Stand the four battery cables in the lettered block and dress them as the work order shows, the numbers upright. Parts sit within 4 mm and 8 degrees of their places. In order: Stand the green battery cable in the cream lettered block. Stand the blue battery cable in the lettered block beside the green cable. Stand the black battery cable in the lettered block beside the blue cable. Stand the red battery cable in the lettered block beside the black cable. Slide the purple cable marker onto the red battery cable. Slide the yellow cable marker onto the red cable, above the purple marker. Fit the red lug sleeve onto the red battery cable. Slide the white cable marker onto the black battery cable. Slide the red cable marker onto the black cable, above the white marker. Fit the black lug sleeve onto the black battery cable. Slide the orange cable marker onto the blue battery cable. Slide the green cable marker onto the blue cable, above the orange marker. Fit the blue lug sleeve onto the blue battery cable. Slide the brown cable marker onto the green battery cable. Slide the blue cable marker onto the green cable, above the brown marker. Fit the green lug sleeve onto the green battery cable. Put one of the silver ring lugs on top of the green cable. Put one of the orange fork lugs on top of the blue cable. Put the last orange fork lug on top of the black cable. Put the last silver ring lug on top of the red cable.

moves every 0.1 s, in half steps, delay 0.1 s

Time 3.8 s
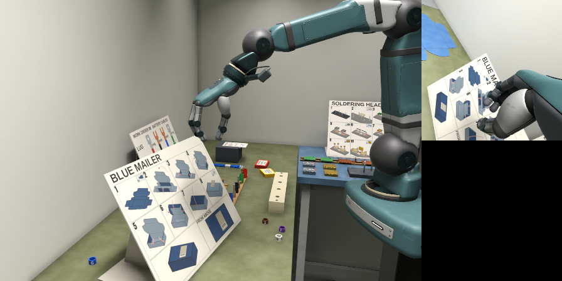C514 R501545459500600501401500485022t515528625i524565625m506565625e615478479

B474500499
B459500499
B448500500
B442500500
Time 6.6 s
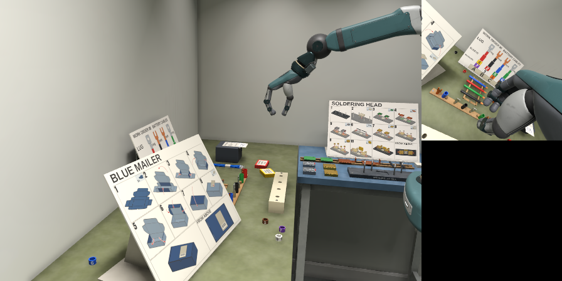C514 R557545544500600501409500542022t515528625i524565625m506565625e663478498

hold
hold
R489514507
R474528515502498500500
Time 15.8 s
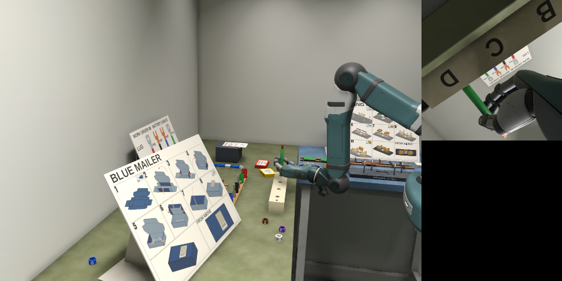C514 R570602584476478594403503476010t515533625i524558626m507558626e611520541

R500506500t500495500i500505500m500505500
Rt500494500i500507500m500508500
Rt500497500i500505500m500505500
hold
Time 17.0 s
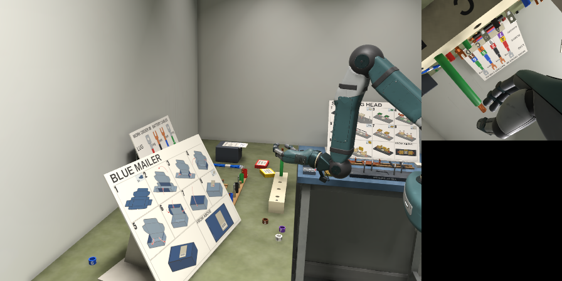C514 R569578584474487596403499474022t515528625i524565626m507565626e628495527

R438444499463490504500
R424476499463490504500
R422500499462492501500
R422514499462492501500
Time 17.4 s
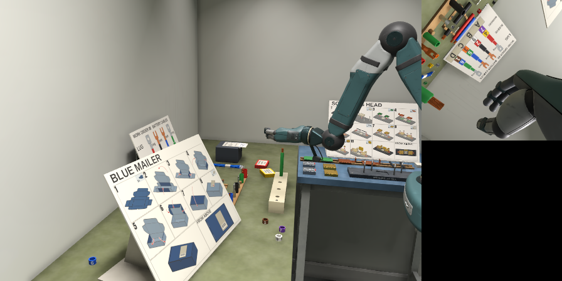C514 R557572584469509595405490470022t515528625i524565626m507565626e635488519

R424522499462494501500
R426526497462496501500
R430530498462498501500
R432530498462500501500
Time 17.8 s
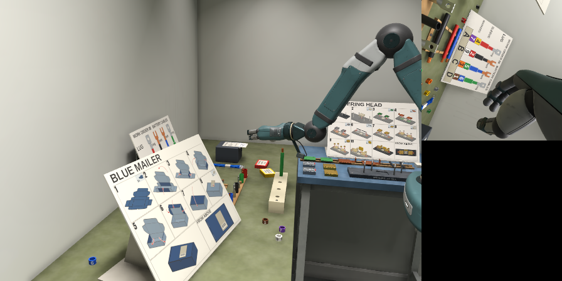C514 R539578584466537587406480472022t515528625i524565626m507565626e630491520

R430530498462502499500
R430528500462504499500
R432528500462504499500
R432530500462506499500
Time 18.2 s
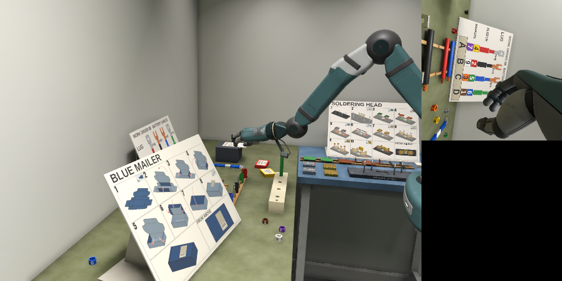C514 R525586584469560574405473481022t515528625i524565626m507565626e623496522

R430530500464508498500
R428530499464508498500
R428532499464510498500
R425534501464512498500
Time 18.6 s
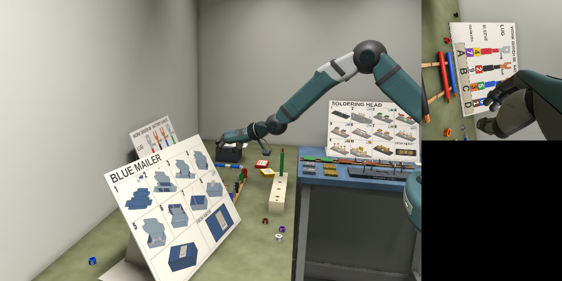C514 R512592584473576560404472493022t515528625i524565626m507565626e614505525

R423534501464512496500
R419536500466514496500
R415540502466514496500
R411544503468514496500
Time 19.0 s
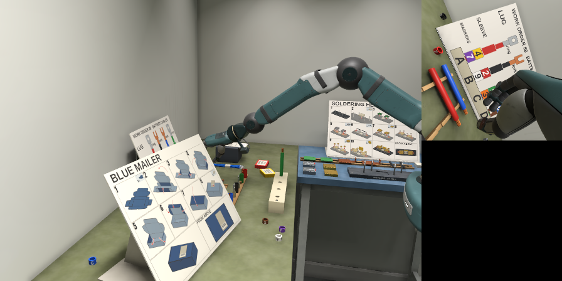C514 R494601584482591537404476511022t515528625i524565626m507565626e603521529

R415546502472514497500
R439544501478512497500
R468538500486508498500
R488520501494504501500
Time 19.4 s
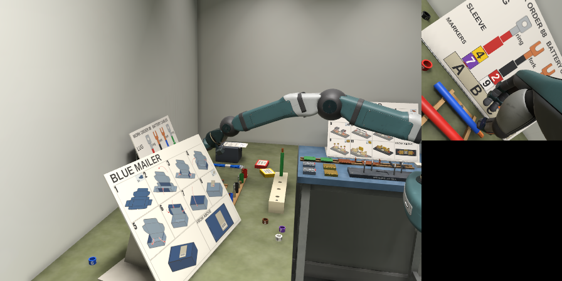C514 R482610584488596524404482523022t515528625i524565626m507565626e594544532

R496508500
hold
hold
R500498502500500500500
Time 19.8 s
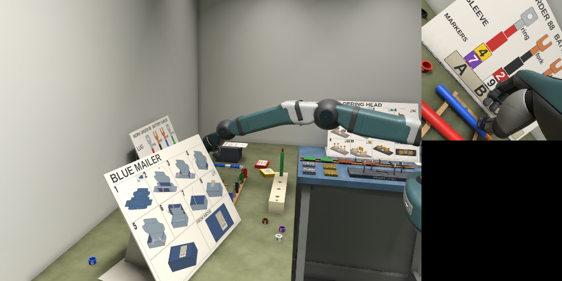C514 R481612584487597522405482524022t515528625i524565626m507565626e594545532

hold
R500506500
R500516500
R500528500
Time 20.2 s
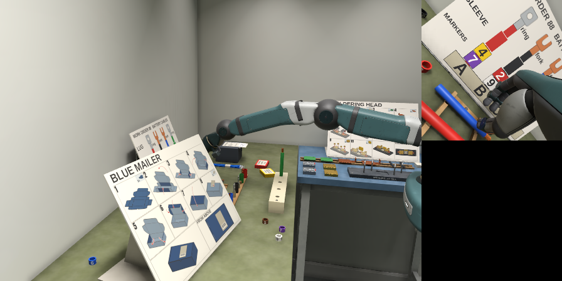C514 R481613584487597522405482524022t515528625i524565626m507565626e594546532

R500538500
R500538500t500507500i500494500m500493500
R500530500
R500520500t500507500i500494500m500493500
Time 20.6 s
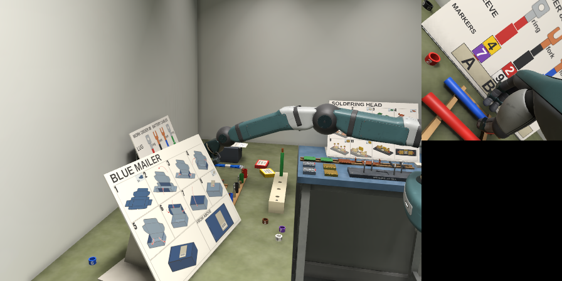C514 R481620584487597522405482524014t515532625i524561626m507561626e593551532

R500510500t500502499i500494499m500493499
Ri500494499m500498499
Rt500503499i500499500m499498499
Rt501508498i499499499m499497498
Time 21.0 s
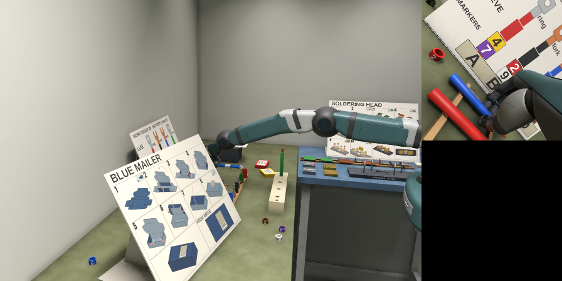C514 R481621584487597522405482524010t515532625i524557626m507558626e593552532

Rt501513497i499497499m499494498
Rt501515496i499494498m500493497
hold
Rt501513496
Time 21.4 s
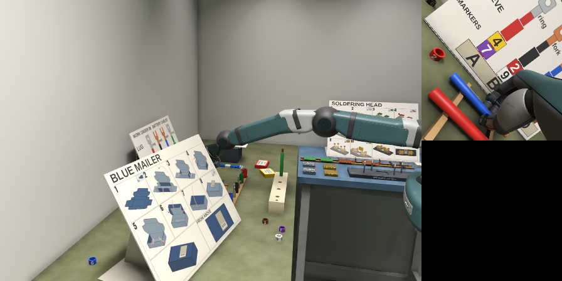C514 R481622584487597522405482524008t515535625i524558625m507558626e593552532

R500490500t501512496
R500470500502498500500t501511497i499495498
R508446499508494503500m499494497
R521424494518488504500t501510497
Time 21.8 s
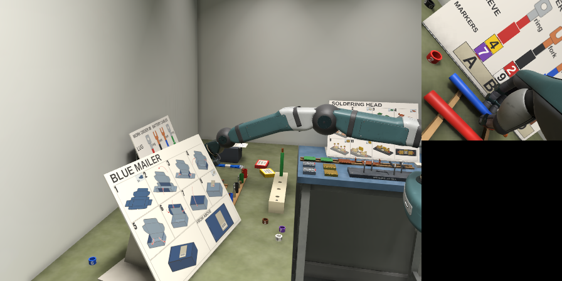C514 R482614584486595526404480521008t515534625i524557625m507557626e594546532

R535420490526484505500i499496499
R550432486530482506500m499495498
R562448483532482506500
R569460482534484506500
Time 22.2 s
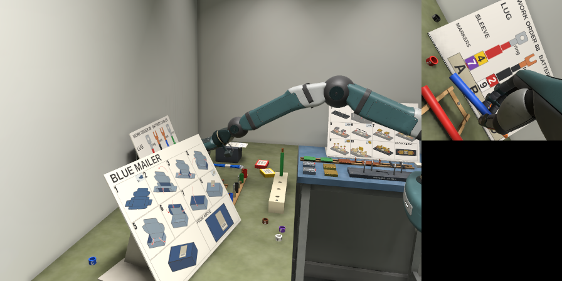C514 R491601582478588542404473505008t515534625i524558626m506557626e602522528

R571472482534484504500
R570482484534486504500
R568488486532488502500
R568492486534488502500
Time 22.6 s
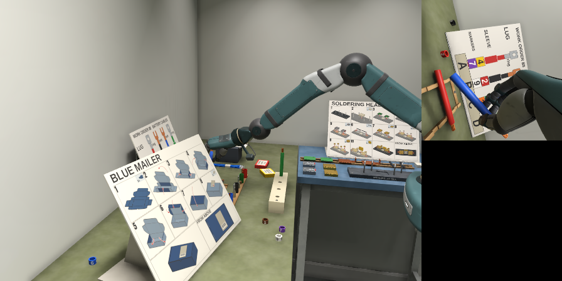C514 R505596579469575559405471488008t515534625i524558626m506557626e610508524

R566494486534490502500
R566496486534490504500
R566498486536492504500
R566498488536492502500
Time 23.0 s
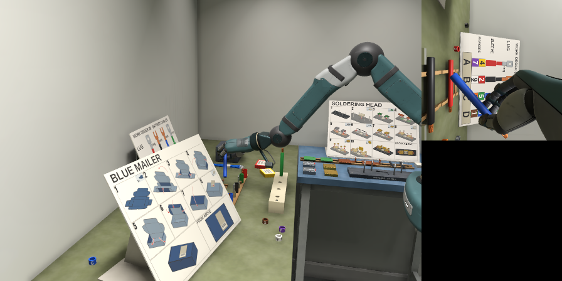C514 R519594576462556574407473474008t515534625i524558626m506557626e616502522

R566498488536494502500
R566498488536496502500
R566498488536496502500
R566496488538498503500
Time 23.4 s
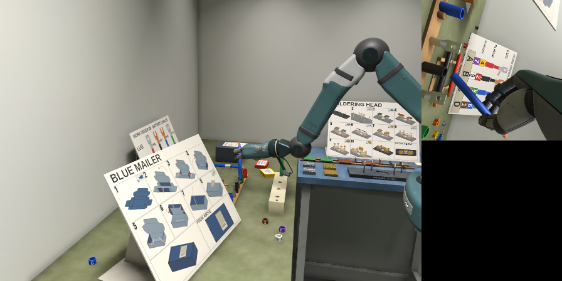C514 R532593573459535584409480464008t515534625i524558626m506557626e618499522

R568496488538500503500
R570498488536502502500
R572498488536502502500
R574496489538504503500
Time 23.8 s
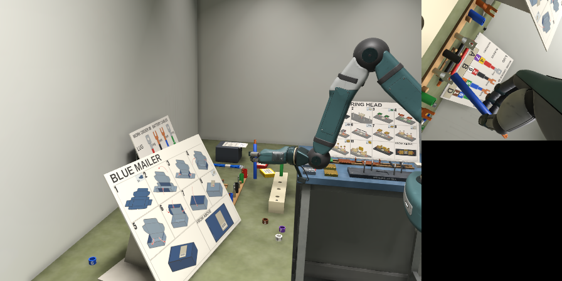C514 R547591570458510590409488459008t515534625i524558626m506557626e618500523

R578496489538506501500
R582498488536508500500
R572506488530508502500
R549520494522506503500t500510497i499495498
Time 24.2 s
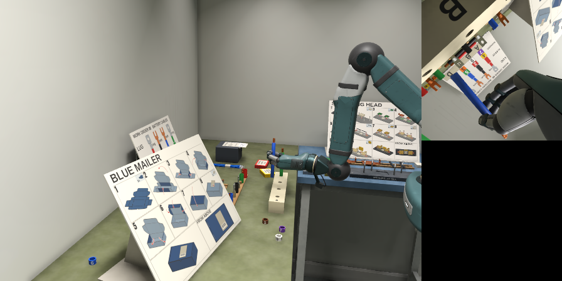C514 R564590567462485591408499462008t515534625i524558626m506557626e615504527

R526522499514504502500
R510512501
hold
hold
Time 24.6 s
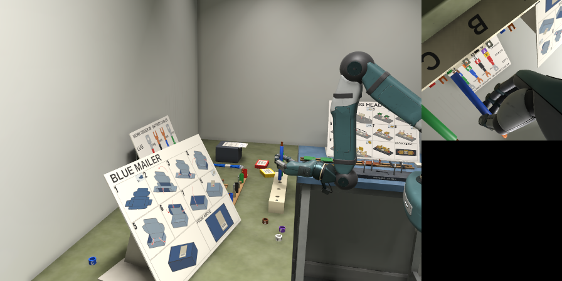C514 R566592567464481591407500463008t515534625i524557625m506557626e612509529

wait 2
R500500500
R500504500502500498500
R500508500
R500510498504500498500
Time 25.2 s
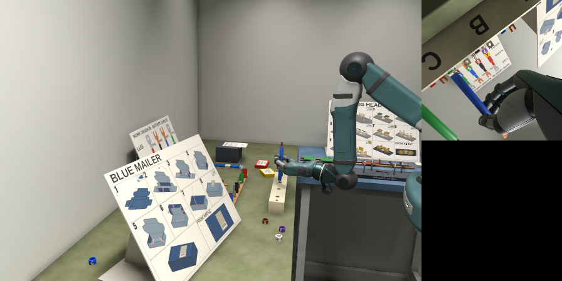C514 R566593567464481591407501463008t515534625i524557625m506557626e611510530

R500510498
R500510500502500498500
R500508500
R500508500
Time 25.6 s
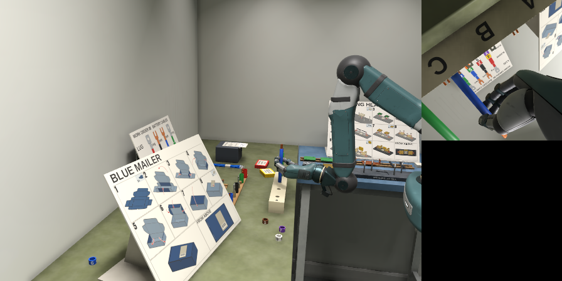C514 R566595567464479591407502463008t515534625i524557625m506557626e610512530

R500508500
R500506500
hold
hold
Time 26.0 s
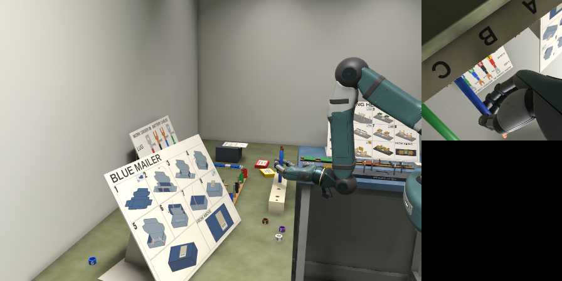C514 R566596566463479591407502463008t515534625i524557625m506557626e609514531

hold
R500514500
R500528500t499507498i499496499m500497499
R500534500t500502500i500499500m500499500
R502528500t500499500i500501500m500501500
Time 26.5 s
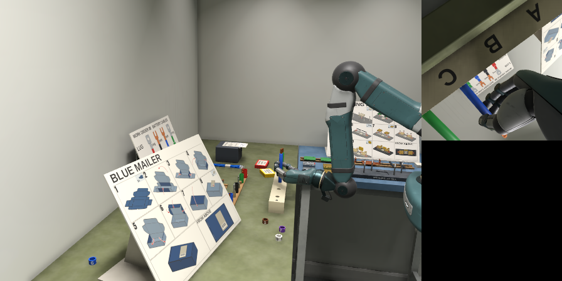C514 R566601566463479591407502463009t515534625i524558626m506558626e606518532

R502516500t500497500i500503500m500503500
Rt500495500i500505500m500505500
R500500500t500494499i500507499m500507499
Rt500497500i500505500
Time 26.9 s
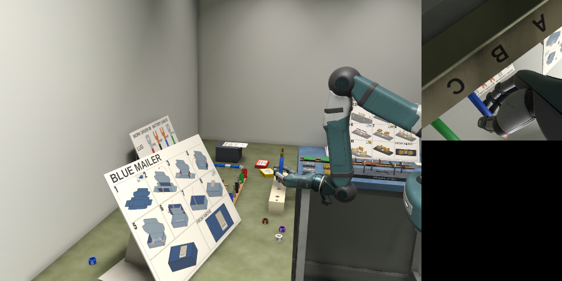C514 R566603566464479591407502463021t515528625i524564625m506564625e605521533

Rm500503500
Rt500501500
hold
hold
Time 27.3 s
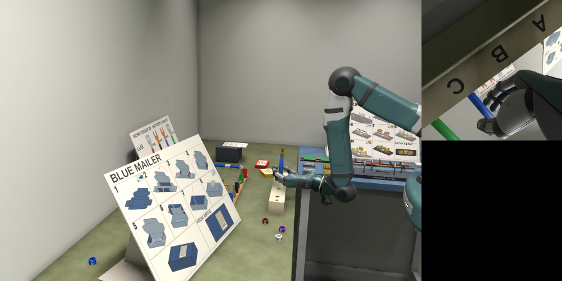C514 R566603566464479591407502463022t515528625i524565625m506566626e605521533

R500480500
R500454500
R500426500
R500408500496500500500
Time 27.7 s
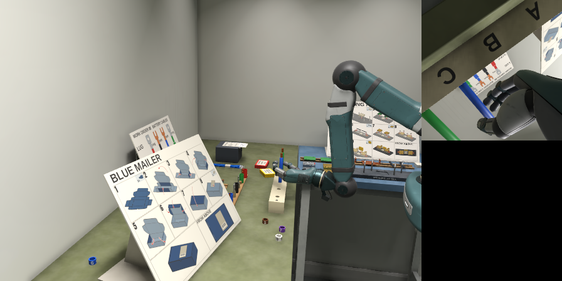C514 R566592567463480591407502463022t515529625i524565625m506566626e610512530

R498402502484498498500
R494406501472498499500
R481420504466498500500
R467436506464496498500
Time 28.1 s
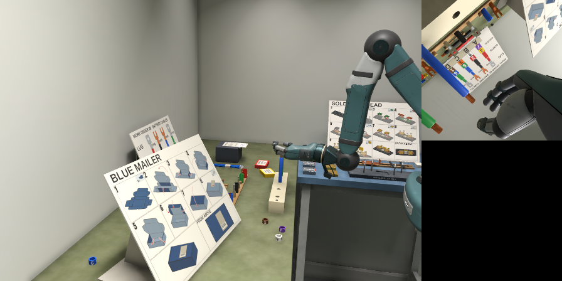C514 R564576567462495592408497462022t515529625i524565625m506566626e631490518

R452460510462498497500
R442480511462498497500
R438498511462498497500
R440506511462500497500
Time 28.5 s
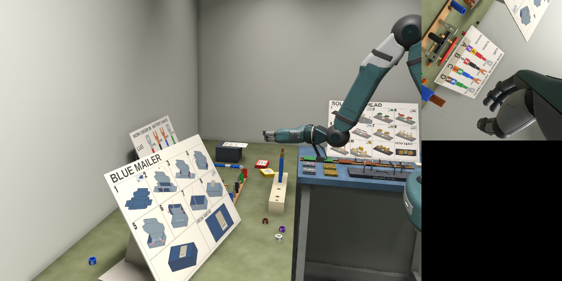C514 R553572570461521590408488463022t515529625i524565625m506566626e640484512

R444512509460502495500
R446514510462504496500
R448518510462504496500
R448520510462506497500
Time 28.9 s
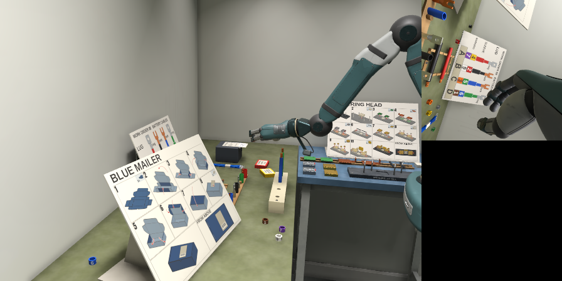C514 R541576572465549580406480471022t515529625i524565625m506566626e637486513

R450520510462508497500
R450520510464508496500
R450522510464510496500
R448522510464512496500
